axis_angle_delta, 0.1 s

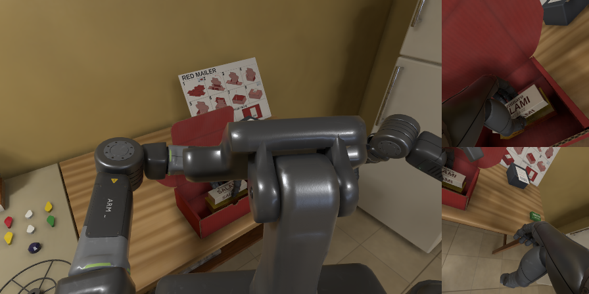R 442 -291 991, -7 -1 -100, 99 15 -7, 74, tips 15 2 124, 22 91 125, 4 91 125, -13 92 122, -27 92 108. L 538 11 899, 6 3 -100, -86 -51 -7, 35, tips 14 -20 125, 21 -70 125, 4 -70 126, -13 -70 121, -28 -66 109. Base. Camera -90 62 1496, 82 -4 -57, -6 -100 -2

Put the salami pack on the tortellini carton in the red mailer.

right position: 0.0 0.0 0.0; rotation: 0.33 0.94 -0.01 0.1; gripper: 7.4; thumb: 0.0 0.0 0.0; index: 0.0 0.0 0.0; middle: 0.0 0.0 0.0; ring: 0.0 0.0 0.0; little: -0.1 0.2 0.0
left position: 0.0 0.0 -0.8; gripper: 1.9; thumb: 0.2 -1.9 -0.4; index: 0.0 1.0 -0.3; middle: 0.0 0.5 -0.2; ring: 0.0 0.3 -0.1; little: 0.1 -0.1 0.1
base: 0.0 0.0 0.0
